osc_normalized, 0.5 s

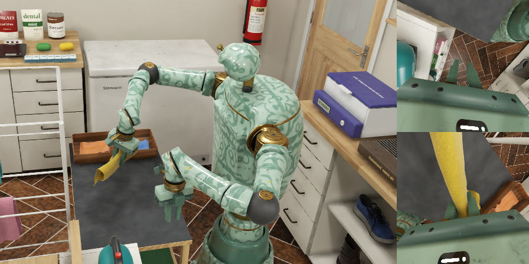R 522 -99 132, 17 -15 -97, 78 -59 22, 20. L 402 296 168, -1 0 -100, -99 -17 1, 20. Base. Camera 712 1371 1132, -28 -82 -50, -96 28 8

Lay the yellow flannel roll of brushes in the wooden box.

[-0.046, -0.354, 0.022, -0.013, -0.047, -0.381, 0.71, 0.000, 0.000, 0.000, 0.000, 0.000, 0.000, 0.64, 0.000, 0.000, 0.000]
